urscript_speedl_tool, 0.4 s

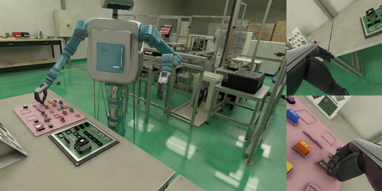R -736 594 1223, -4 100 -4, -67 -5 -74, 0, tips 15 40 124, 23 53 125, 6 53 125. L 129 392 998, 0 100 0, 20 0 98, 96, tips 15 12 123, 21 -106 124, 4 -106 125. Base. Camera 622, 2 38 93, 100 -6 0

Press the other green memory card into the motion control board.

speedl(in_tool([0.000, 0.002, -0.029, 0.00, 0.00, 0.00]), a=5) # right
rq_move(255) # right
set_thumb([0.000, 0.000, 0.000]) # right
set_index([0.000, 0.000, 0.000]) # right
set_middle([0.000, 0.000, 0.000]) # right
speedl(in_tool([0.000, 0.000, 0.000, 0.00, 0.00, 0.00]), a=5) # left
rq_move(0) # left
set_thumb([0.000, 0.000, 0.000]) # left
set_index([0.000, 0.000, 0.000]) # left
set_middle([0.000, 0.000, 0.000]) # left
set_base([0.000, 0.000, 0.000])
